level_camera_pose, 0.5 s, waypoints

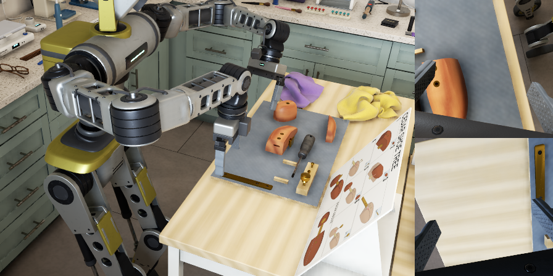R 80 716 1020, 0 100 0, 35 0 94, 110. L 180 737 1341, -21 90 -38, -66 16 74, 110. Base. Camera 876, 2 55 84, 100 -4 0
R520679505500600500535500594110 L545684585479590462434516574110 B500500500

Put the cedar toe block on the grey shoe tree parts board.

L549689575485597479421501562110
